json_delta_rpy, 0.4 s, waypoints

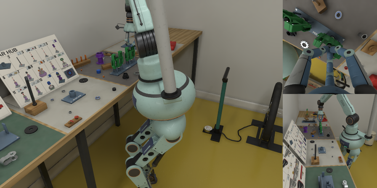R 57 -478 938, 10 14 -98, -55 -81 -17, 2, tips 0 -12 146, 7 4 145, -7 4 145. Base. Camera 54 1052 1428, -3 -86 -50, -100 6 -4

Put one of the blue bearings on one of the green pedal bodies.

{"arm": {"position": {"x": 0.2, "y": 0.8, "z": -16.9}, "rotation": {"roll": -0.1, "pitch": 0.0, "yaw": 0.0}, "grip": 0.00, "thumb": {"thumb_x": 0.0, "thumb_y": 14.0, "thumb_z": -8.0}, "index": {"index_x": -15.9, "index_y": -9.0, "index_z": -11.0}, "middle": {"middle_x": 16.1, "middle_y": -9.9, "middle_z": -12.0}}, "base": {"forward": -0.1, "left": 0.0, "turn_left": 0.0}}
